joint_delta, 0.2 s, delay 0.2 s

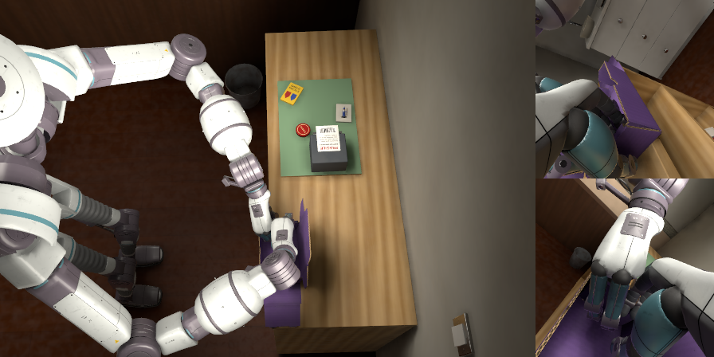R joints 50 29 -28 93 77 -75 -64, 710 -103 865, 18 18 -97, 2 98 19, 36, tips 21 27 153, 30 79 153, 6 88 155. L joints 76 34 -79 103 -129 44 151, 680 -61 835, 47 1 -88, 1 100 2, 30, tips 21 -33 153, 30 -83 155, 6 -83 155. Torso joints 503. Base. Camera 687 -597 2393, -2 42 -91, 100 -2 -3

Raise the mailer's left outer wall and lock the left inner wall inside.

R500500497500495500501504t500501500i499508501m500501500 L498499499497501498499499t500499500i500500500m500500500 B500500500
